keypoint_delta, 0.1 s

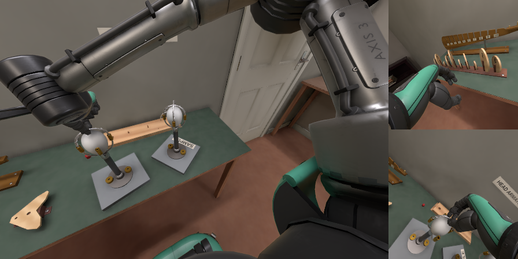R -276 250 249, -15 97 19, -61 -24 75, 1, tips 15 38 125, 23 54 125, 7 54 126, -10 40 63, -21 39 57. L -619 446 -143, -15 92 37, 92 27 -29, 35, tips 15 -22 124, 24 -72 125, 6 -72 126, -10 -40 66, -22 -39 60. Base. Head -27 38. Camera 547, 4 69 72, 100 -5 0

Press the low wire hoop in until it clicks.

R500488500502500497497498503t500498500i500502500m500501500r500500501l501500501 L500500500496499502504501499t500500500i500500500r500500500l501500499 B500500500
